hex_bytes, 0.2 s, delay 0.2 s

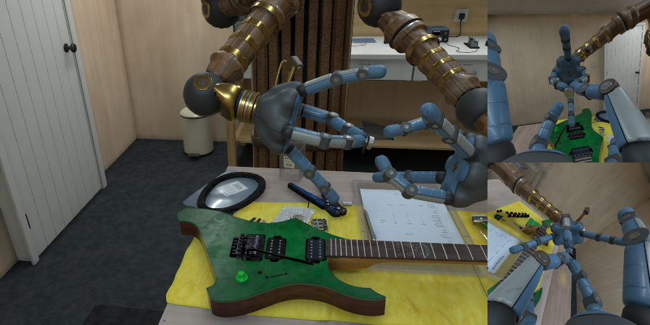R 182 303 690, 93 22 -29, -30 0 -95, 1, tips 0 -10 178, 119 0 176, 0 10 178, -129 0 171. L 238 317 673, -93 -23 28, 36 -64 68, 36, tips 0 28 179, 145 0 159, 0 -28 179, -145 0 159. Camera 1532, -2 45 89, 100 4 0

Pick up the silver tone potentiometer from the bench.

7FC807822800800800FFF8008008008008008008008008008008008008008027FA800800800D0D800800800800800800800800800800800800
